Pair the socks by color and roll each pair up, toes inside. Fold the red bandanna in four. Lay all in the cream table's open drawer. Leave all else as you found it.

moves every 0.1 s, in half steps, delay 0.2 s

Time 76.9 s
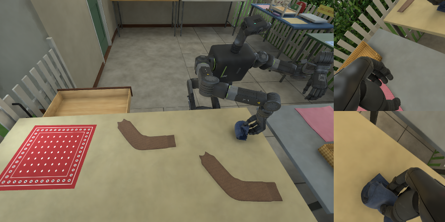C546 R616676388433574497574567503014t515530625i521560626m504560625r488555622l472556610e565626420 L717651434500600500525500597040t515480624i521426625m504426625r488425622l472424609e751655506

R537526504497492533500
R523516503498494521500
hold
hold
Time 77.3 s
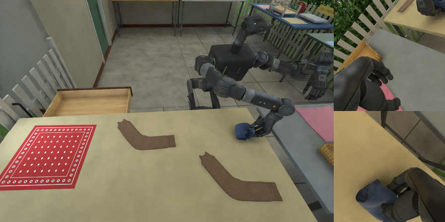C546 R624681388416554492554584506013t515531624i521560626m504559625r488555622l472556610e584628422 L717651434500600500525500597040t515480624i521426625m504426625r488425622l472424609e751655506

R495498502498500499500
hold
hold
Rt500501500i499500500m500501500r500501500l500502500
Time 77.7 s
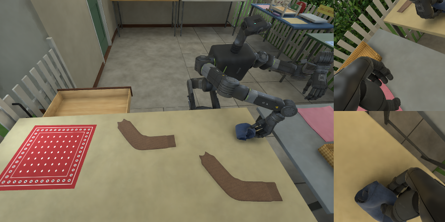C546 R624681388416553491553585505013t515531624i521560626m504559625r488555622l472556610e584628422 L716651434500600500526500597040t515480624i521426625m504426625r488425622l472424609e751655506

Rt500496500i500505500m500506500r499508500l500507500
Rt500491500i500511500m500511500r500511500l500514500
Rt500491500i500511500m500511500r500514500l501515500
Rr500512500l501511500
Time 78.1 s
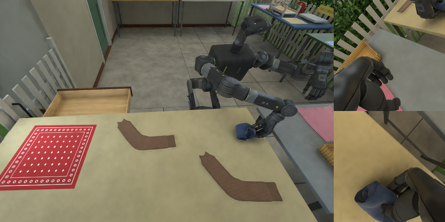C546 R624681388416553491553585505019t515529624i521563626m504563625r487559622l472560610e584628422 L717651434500600500525500597040t515480624i521426625m504426625r488425622l472424609e751655506

Rt500497500l500507499
Rm500501500
hold
hold
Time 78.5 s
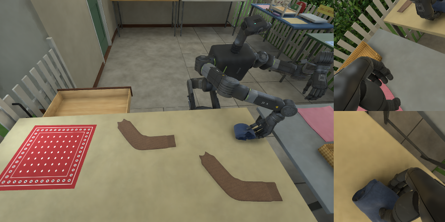C546 R624681388416553491553585505036t515522624i521572626m504572625r487573622l472575609e584628422 L717651434500600500525500597040t515480624i521426625m504426625r488425622l472424609e751655506

hold
R507496503
R520492504501500498500
R532490506501500496500
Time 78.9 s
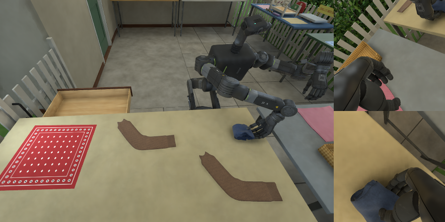C546 R624681388416553491553585505036t515521624i521572626m504572625r487573622l472575609e585628422 L716651434500600500525500597040t515480624i521426625m504426625r488425622l472424609e751655506

R534488507500500494500
R526474506501500487500
R508452501501500477500
R494436500503500467500 L498498499500502500500
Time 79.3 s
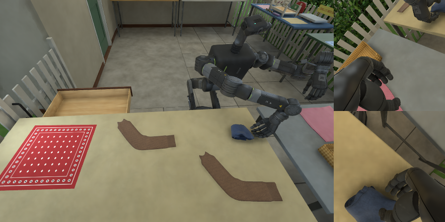C546 R632679389419557492557582506036t515521624i521572626m504572625r487573622l472575609e589628424 L717651434500600500525500597040t515480624i521426625m504426625r488425622l472424609e751655506

R487430499504500463500 L499500497498506499500
R485436500505500461500 L505504487497514497500
R480450501504500463500 L514510475494524493500
R475460499503500465500e425496494 L520516465491534490500
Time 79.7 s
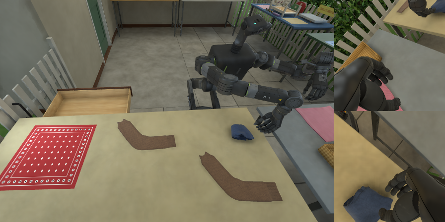C546 R631668389433574493573567508036t515521624i521572626m504572625r487573622l472575609e576623421 L717651433500600499529501596040t515480624i521426625m504426625r488425622l472424609e751656505

R470464499505500465500e428496497 L521518463491538490500
R486468507502508468500e440500500 L520516465490536492500
R514478525498518473500 L519514469490532492500
R537488538496528477500 L518516471493530491500
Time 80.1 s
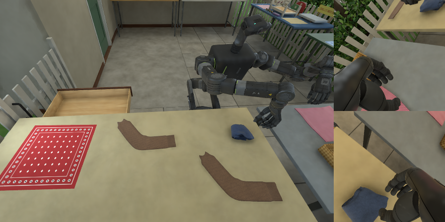C546 R628660388454589495588546509036t515521624i521572626m504572625r487573622l472575609e561622421 L722655425506600493551503586040t515480624i521426625m504426625r488425622l472424609e750659502

R546488542495532479500 L518512471493530491500
R545492544495534481500 L516512472492530493500
R548492547495534481500 L516512472492530493500
R548496547495534479500 L516514472492528493500
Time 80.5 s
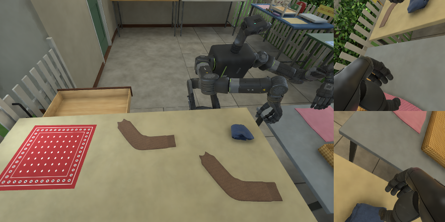C546 R637658397470596500595529487036t515521624i521572626m504572625r487573622l472575609e556622421 L726659418509598485571504570040t515480624i521426625m504426625r488425622l472424609e748661498

R547508544495534479500 L517514472493528491500
R547520544495534479500e500500500 L516512472493530491500
R548524547495534479500 L516512472492530493500
R548524547495534481500 L516512472492528493500
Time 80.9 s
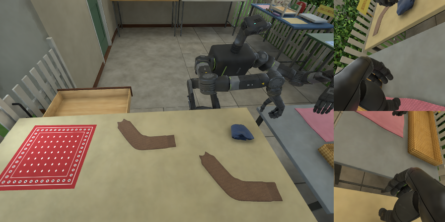C546 R647659405483599502592516465036t515521624i521572626m504572625r487573622l472575609e556622421 L730662412510597479583503556040t515480624i521426625m504426625r488425622l472424609e746661492

R548524547495534481500 L517512472493528491500
R537518536496526483500 L513510479494522493500
R516508519 L506504490497512497500
R502500507500504496500
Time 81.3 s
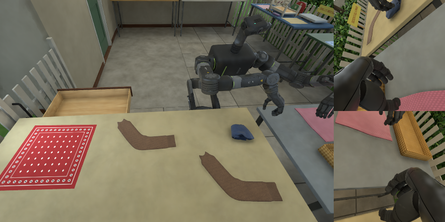C546 R658664415498600501583502444036t515521624i521572626m504572625r487573622l472575609e560623420 L734665405510595472593501537040t515480624i521426625m504426625r488425622l472424609e743661486

hold
R497498501500500500500 L497496503
hold
hold
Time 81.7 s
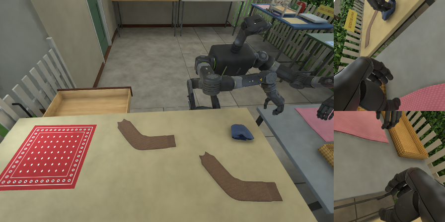C546 R659665416501600500581500441036t515521624i521572626m504572625r487573622l472575609e560623420 L734665404510595471594500534040t515480624i521426625m504426625r488425622l472424609e743661486

hold
R496498500 L497496501
hold
L497496501
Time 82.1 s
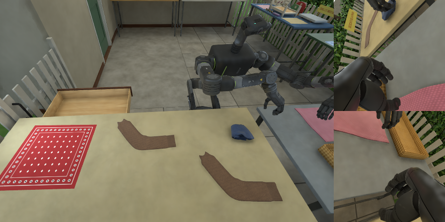C546 R659665416500600500581500441036t515521624i521572626m504572625r487573622l472575609e560623420 L734665405510595471594500534040t515480624i521426625m504426625r488425622l472424609e743661486

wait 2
B502498499
B507493494
B515486487
B523478481
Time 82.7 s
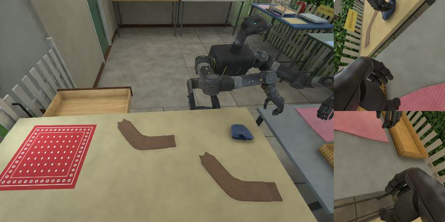C546 R658665415500600500581500441036t515521624i521572626m504572625r487573622l472575609e558623419 L733665403510595471594501534040t515480624i521426625m504426625r488425622l472424609e742660483

B529471475
B535464470
B539460466
B544456462
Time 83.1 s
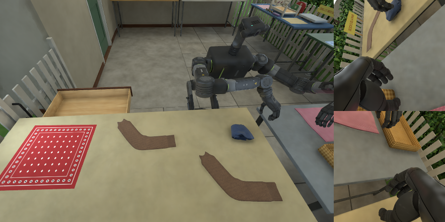C546 R642665400500600500577500436036t515521624i521572626m504572625r487573622l472575609e540623410 L717665384508595471596501528040t515480624i521426625m504426625r488425622l472424609e728660460

B546453460
B546452460
B547452459
B545455461
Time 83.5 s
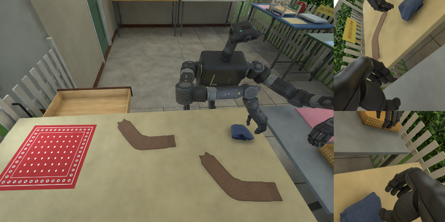C546 R611665375500600500569500428036t515521624i521572626m504572625r487573622l472575609e510623397 L683665351505595470599501517040t515480624i521426625m504426625r488425622l472424609e703660424

B541457464
B538461467
B533466471
B527473476
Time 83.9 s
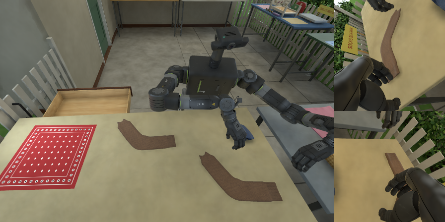C546 R577665355500600500560500420036t515521624i521572626m504572625r487573622l472575609e481623388 L646665322501595470600500505040t515480624i521426625m504426625r488425622l472424609e675660394

B520480483
B513488490
B505495496
hold
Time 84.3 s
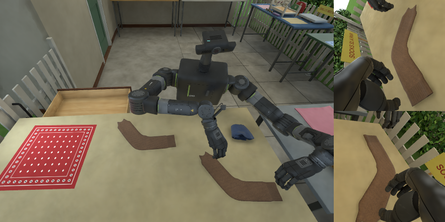C546 R557665345501600500555500416036t515521624i521572626m504572625r487573622l472575609e466623385 L623665308500595470600500499040t515480624i521426625m504426625r488425622l472424609e660660380

hold
hold
hold
hold
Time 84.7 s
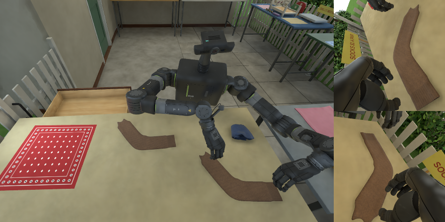C546 R557665345500600500555500416036t515521624i521572626m504572625r487573622l472575609e466623385 L623665308499595469600501498040t515480624i521426625m504426625r488425622l472424609e660660380

hold
hold
hold
hold
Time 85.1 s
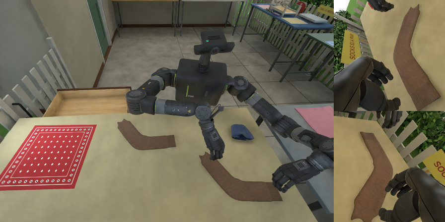C546 R556665345500600500554500416036t515521624i521572626m504572625r487573622l472575609e465623385 L622665307499595469600500498040t515480624i521426625m504426625r488425622l472424609e660660380

hold
R499528504 L500526504513498499500
R500558506500498500500 L503556508526498500500
R502574507500496500500 L503574508532498500500
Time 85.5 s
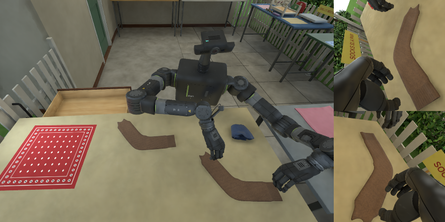C546 R556669345500600500555500416036t515521624i521572626m504572625r487573622l472575609e465624385 L623669308500597475600500499040t515480624i521426625m504426625r488425622l472424609e659661380

R502572507 L504572506532498500500
R502564507498498499500 L504562506527498498500
R500554506e501528498 L503552508520498497500
R498538506500498500500 L500536506512498498500
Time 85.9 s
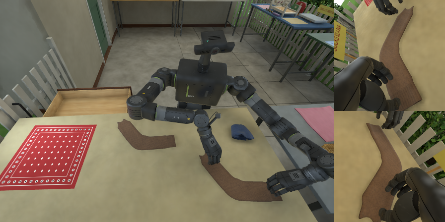C546 R557682346500600500556500417036t515521624i521572626m504572625r487573622l472575609e465633384 L624682309500600495600500500040t515480624i521426625m504426625r488425622l472424609e656664378

R499524504 L499524504
R499520502 L499518502
R499516502 L499516502
R499510502 L499508502
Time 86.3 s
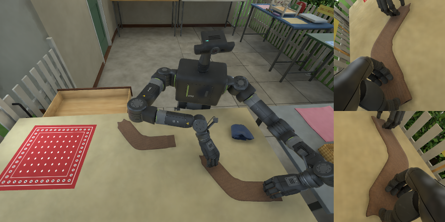C546 R557689346500600500557500418036t515521624i521572626m504572625r487573622l472575609e465637383 L624689310500600500600500501040t515480624i521426625m504426625r488425622l472424609e655666378

Ri500501500
Ri500501500
Ri500502500
hold
Rm500501501
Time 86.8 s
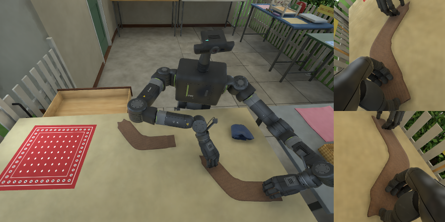C546 R557690346501600500557499418036t515521624i521572625m504572625r487573622l472575609e465637383 L624689310500600499600500501040t515480624i521426625m504426625r488425622l472424609e655666378

Ri501502500
Rt500505500i500496500m500496500r500494500l500494500 Lt500495500i500504500m500505500r500505500l500504500
Rm500495500
Rt500505500r500494500l501494500 Li500504500m500505500r500505500l500504500
R497506503t500505500i500496500m500495500r500494500l501495500 Lt500495500i500504500m500505500r500505500l500505500
Rt500505500i500496500m500495500r500494500l500495500 Lt500495500i500504500m500505500r500505500l500505500
Rt500505500i500496500r500494500l500496500 Lt500495500i500504500m500505500r500505500l500505500
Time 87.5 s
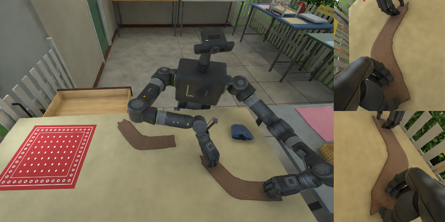C546 R557689346500600500557499418027t515525624i521568625m504567625r487566622l473568609e465637383 L624689310500600499600500501032t515478625i521430625m504431625r488431622l472429609e655666378

Rt500505500i500496500m500495500r500494499l500496500 Lt500494500i500504500m500505500r500505500l500506500
Rt501505500i500496500m500495500r500494500l500496500 Lt500494500i500504500m500505500r500505500l500506500
Rt501506500i500496500m500495500r500494500l500496500 Lt500493500i500505500m500505500r500505500l500506500
Rt500506500i500496500m500495500r500495500l500496500 Lt500493499i500505500m500505500r500505500l500506500
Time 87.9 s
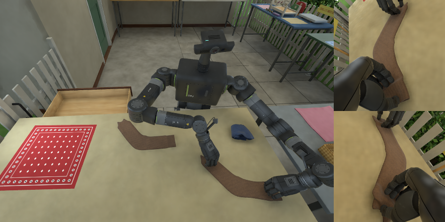C546 R557689346500600500557499418019t514529625i521564625m504563625r487559622l472563609e465637383 L624689310501600499600499501025t515475625i521434625m504436625r488437622l472435609e655666378

Rt500506500i500496500m500495500r500494500l500496500 Lt500492499i500505500m500506500r500505500l501506500
Rt500506500i500496500m500495500r500494500l500496500 Lt500493500i500505500m500506500r500506500l501506500
Rt500506500i500496501m500495500r500494500l500496500 Lt501494500i500505500m500506500r500506500l500506500
Rt500507500i500496501m500495500l500496500 Lt501494500i500506500m500506500r500506500l500506500
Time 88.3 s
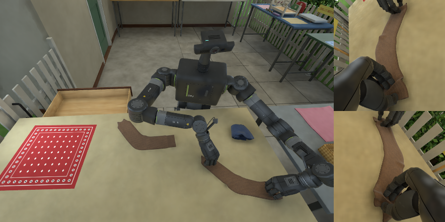C546 R557689346500600500557499418008t515536625i521558625m504558625r487552622l472558609e465637383 L624689310500600499600500501013t514468625i521439625m504442626r488443622l472443610e655666378

Rt500508500i500494500m500494500l500496500 L499508502t501492499i500506499m500507499r500506500l500505500
Rt500508499i500493499m500496499l500495500 Li500507499m500507499r500505500
Rt500506499i500492498m500499499l501495500 Lt500497499i500507499m500506499
Rt501511497m500494498 Lm500501499
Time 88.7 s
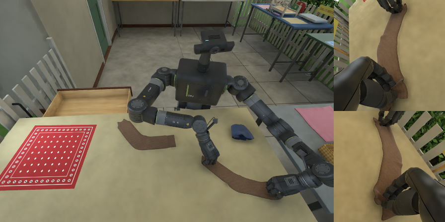C546 R557689346501600499557499418000t515539626i521555627m504554627r487547622l472553609e465637383 L624689310500600499600500501003t515464625i521444626m504448626r488451622l472450610e655666378

Rt501519494i499489496m500492497
Rt502526490i499485494m501490496 Lt501488497i500505498m500504498
Rt502528489i499484494m501490496 Lt502481494i499509496m501506498
Lt503475491i499512495m501508497
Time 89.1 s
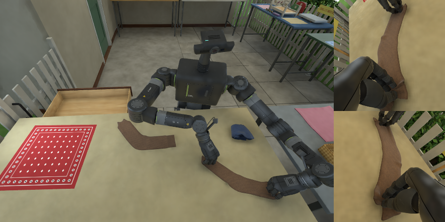C546 R557689346500600499557499418000t515541626i522554627m504554626r487547622l473549609e465637383 L624689310500600499600500501001t515464625i521447626m503449626r488453622l472451610e655666378

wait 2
Lt502478491
R496504505 L499504502
R497484503 L499484504498500499500
R496462500 L494462504494500500500
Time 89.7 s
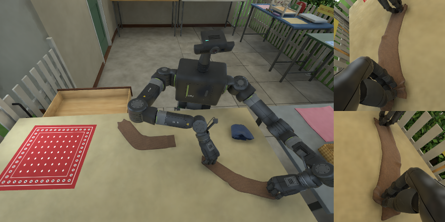C546 R557689346501600499557499418000t515541626i523553626m504553626r487547622l473549609e465637383 L624689310500600499600500501000t515462625i522447626m504449626r488453622l472451610e655666378

R481448503500502500500m501491496 L476446506491502501500
R462448509500504500500m501491496 L453444509493504502500
R437456514500504500500e448472529 L425454509494504500500
R419462515500506500500i497484494e435476539 L406464508494506500500
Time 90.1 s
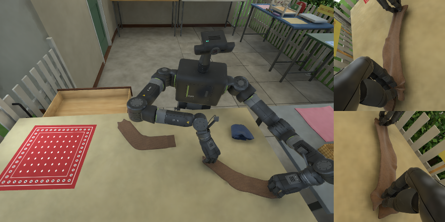C546 R555682346500600500556500417000t515541626i523553626m504552627r487547622l473549609e462632385 L621682310500600495600500500000t515461624i522447626m504449626r488453622l472451610e655664377

R411466518500506500500e428484547 L398466509494506500500
R413468519500506500500t502528490m501491496e431488550 L399466510493506502500
R411466518500506500500 L399466510493506502500
R411466518502506501500 L401466510493506502500
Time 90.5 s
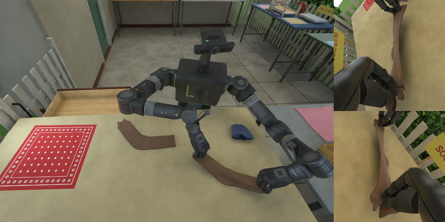C546 R539674349500600500553499415000t515541626i524552626m504551626r487547622l473549609e447628394 L602674311500600491600500496000t515461624i522447626m504449626r488453622l472451610e648665372

R410470520502506501500 L399470511495506502500
R411476518500506500500 L398476509495506502500
R411486518500506500500t502527490e447502569 L398484509493508502500
R408492520502508501500 L397490511493508502500
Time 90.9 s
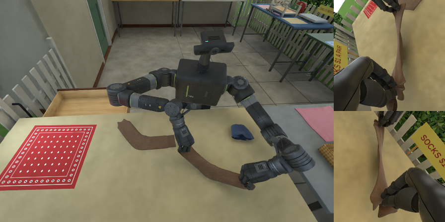C546 R520668353500600500549500413000t516542626i524553626m504551627r487547622l473549609e434628408 L581668313498599487600501492000t515461624i522447626m504449626r488453622l472451610e637664366

R406494519502508501500 L394494512493506502500
R408494520500506500500 L395494510493506502500
R410496520500506500500 L398494509493506502500
R411494518500506500500 L399494510493506502500
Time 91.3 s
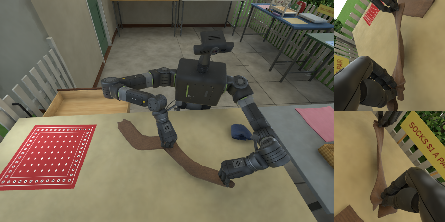C546 R498666357501600500544500410000t516542626i524553626m504551627r487547622l473549609e423630424 L556666314497598482599501486000t515461624i522447626m504449626r488453622l472451610e623663362

R409494518501508503500 L397494511493508502500
R409494518501508503500e481504570 L398496509493508502500
R411494518500506500500 L398494509493506502500
R409492518500506500500 L397494511493506502500
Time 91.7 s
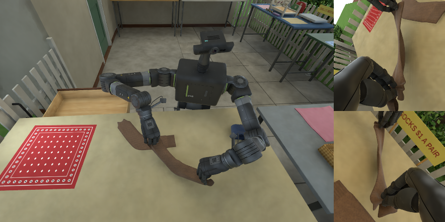C546 R481666360500600500540500408000t516542626i525553626m504551627r487547622l473549609e417632440 L537665315495597478598500482000t515461624i522447626m504449626r488453622l472451610e608660359

R411496518502506501500 L399494510493506502500
R413494519499508502500 L402494508492506503500
R413494519499508502500 L401494510492506503500e429468504
R418494517500506500500 L408494511493506502500e438458505
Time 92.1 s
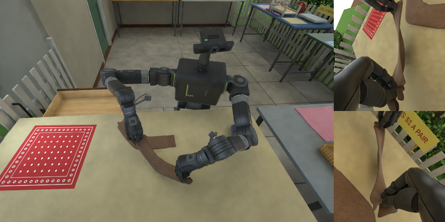C546 R459665364500600500535500406000t516542626i525553626m504551627r487547622l473549609e415634454 L512665317494596474597500477000t515461624i522447626m504449626r488453622l472451610e592655360

R449494510 L442494505493504502500e462468504
R483494504 Le488486502
R504496501 L504498500499500502500
hold
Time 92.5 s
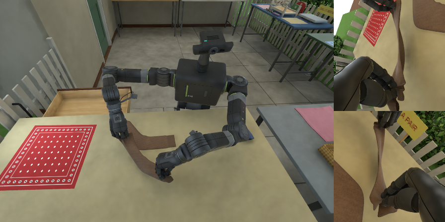C546 R447664366501600500533499406000t516542626i525553626m504551627r487547622l473549609e415636460 L498664318493595470597499474000t515461624i522447626m504449626r488453622l472451610e584649360

hold
hold
hold
R504496501
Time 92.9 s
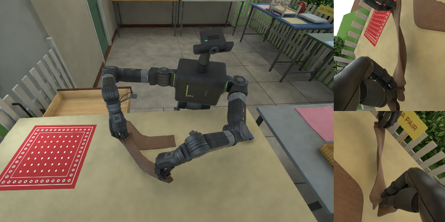C546 R448664366500600500533500406000t516542626i525553626m504551627r487547622l473549609e415636459 L498664318492595470597500474000t515461624i522447626m504449626r488453622l472451610e584649360

hold
hold
hold
hold
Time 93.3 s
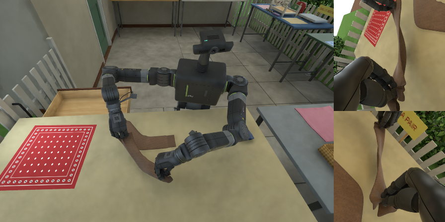C546 R448664366500600500533500405000t516542626i525553626m504551627r487547622l473549609e415636459 L498664318492595470597500474000t515461624i522447626m504449626r488453622l472451610e584649360

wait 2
B498498502
B493492507
B485483515
B478474522
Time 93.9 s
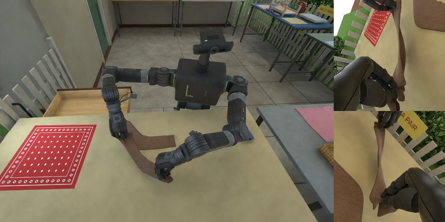C546 R448664366500600500534500406000t516542626i525553626m504551627r487547622l473549609e414636460 L499664319492595470597500476000t515461624i522447626m504449626r488453622l472451610e584649362

B472466528
B467460534
B463455538
B461452541
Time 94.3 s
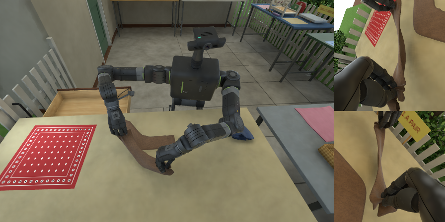C546 R444664372500600500541500409000t516542626i525553626m504551627r487547622l473549609e403636462 L499664328495595469599500483000t515461624i522447626m504449626r488453622l472451610e580649379

B459450543
B458449544
B459449543
B461451541
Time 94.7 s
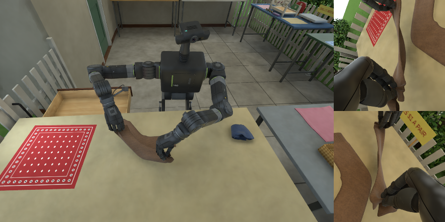C546 R439664379500600500552500415000t516542626i525553626m504551627r487547622l473549609e387636463 L499664343499595469600500496000t515461624i522447626m504449626r488453622l472451610e573649403

B465457536
L504500500 B469463532
B474469527
B480477520
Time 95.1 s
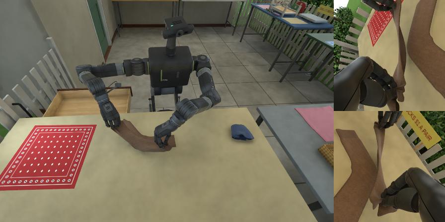C546 R432664385501600500563500422000t516542626i525553626m504551627r487547622l473549609e371636462 L496664357503595469600500508000t515461624i522447626m504449626r488453622l472451610e564649424

B487485513
hold
hold
hold
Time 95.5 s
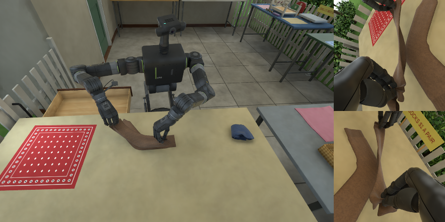C546 R430664387501600500565500424000t516542626i525553626m504551627r487547622l473549609e366636462 L495664361504595469599500511000t515461624i522447626m504449626r488453622l472451610e560649432

hold
hold
L499496504
hold
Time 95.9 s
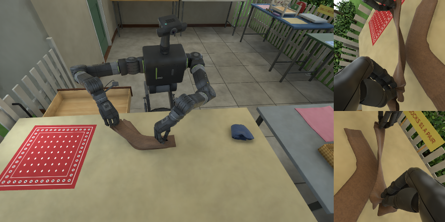C546 R431664387500600500565500424000t516542626i525553626m504551627r487547622l473549609e366636462 L496664361504595469599500511000t515461624i522447626m504449626r488453622l472451610e560649432

R504498501
hold
hold
hold
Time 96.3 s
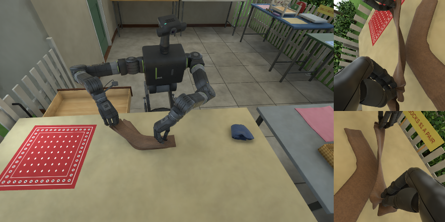C546 R431664387500600500565500424000t516542626i525553626m504551627r487547622l473549609e366636462 L496664360504595469599500511000t515461624i522447626m504449626r488453622l472451610e560649432

R508528507 L508526507512500503500e504500500
R514556514 L516554513523500503500e513500501
R516562524 L520560519525500501500e516504502
R515548532 L517546528523500503500e512512503
R514538540 L516540536520500504500
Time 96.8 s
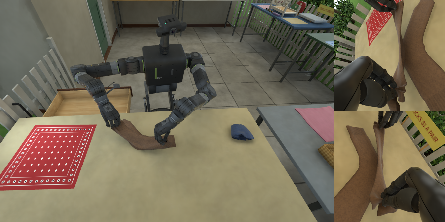C546 R432672388500600500565500424000t516542626i525553626m504551627r487547622l473549609e365637464 L498672362503598479599500511000t515461624i522447626m504449626r488453622l472451610e562649432

R515530545 L517538539518500503500
R516528547 L516536541516500502500
R514522546501500503500 L517532539514500501500
R512508530508500507500 L512524530
